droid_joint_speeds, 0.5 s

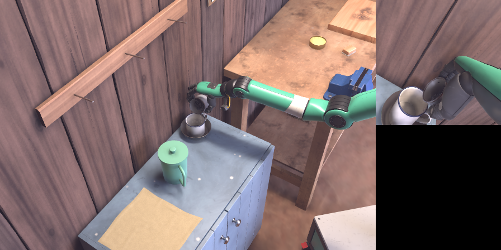R joints 36 41 54 -11 -38 13, 777 -523 141, 24 -25 -94, 67 -65 35, 65, tips 21 15 153, 30 100 154, 6 101 154. Camera 1007 772 1414, -9 -68 -73, -98 18 -4

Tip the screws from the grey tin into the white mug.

[-0.10, 0.01, -0.07, -0.38, 0.10, -0.14, 0.58, 0.000, 0.000, 0.000, 0.000, 0.000, 0.000, 0.000, 0.000, 0.000]
